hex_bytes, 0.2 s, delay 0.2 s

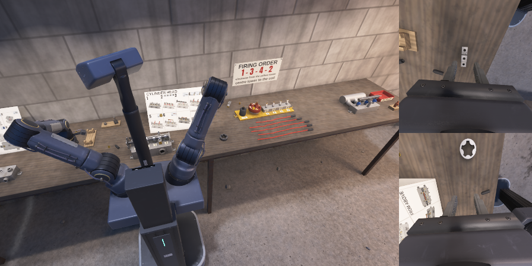R 39 863 1054, 0 100 0, 24 0 -97, 40. L -757 927 829, 1 100 -2, 36 -2 -93, 40. Base. Camera 1037, -1 68 73, 100 2 0

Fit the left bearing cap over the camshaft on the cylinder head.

800800800800800800A3F7FB8048838107F280BA3E800800800
